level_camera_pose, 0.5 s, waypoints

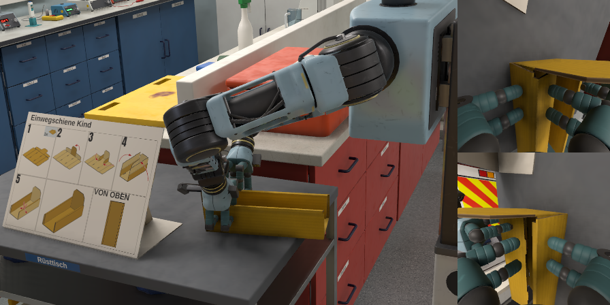R -23 670 1497, -20 65 -74, 15 76 63, 34, tips 19 -25 109, 19 25 110, -19 26 110, -19 -25 109. L -44 684 1429, 14 82 55, 20 -57 80, 30, tips 19 25 109, 19 -22 108, -19 -22 108, -19 24 109. Base. Camera 723, -2 34 94, 100 5 0
R494667624480565426515576563034t500500500i500500500m500500500r500500500 L489671607514582555520443580030t500500500i500500500m500500500r500500500 B500500500

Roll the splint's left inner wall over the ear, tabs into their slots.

R494668624481564426515577562033t500499500i500499500m500499500r500499499 L489678606505598517523482596027t500498499i500502500m500502500r500496499
